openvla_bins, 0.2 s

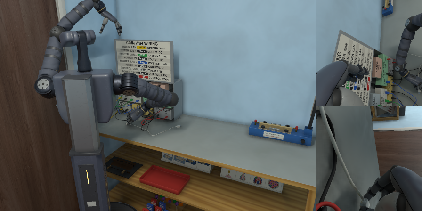R -216 133 1992, -58 55 61, -54 31 -78, 2, tips 15 34 124, 17 59 126, 7 44 64, -10 42 57, -22 41 51. L -308 -467 1713, -13 87 48, -98 -5 -18, 96, tips 15 12 123, 21 -106 124, 4 -106 125, -13 -107 122, -28 -104 102. Base. Camera 1599, -3 -94 -35

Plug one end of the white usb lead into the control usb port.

129 109 121 134 138 142 0 128 128 128 128 128 128 128 129 128 128 128 128 128 129 128 128 128 128 128 128 128 255 128 128 128 128 128 128 128 128 128 128 128 128 128 128 128 128 128 128
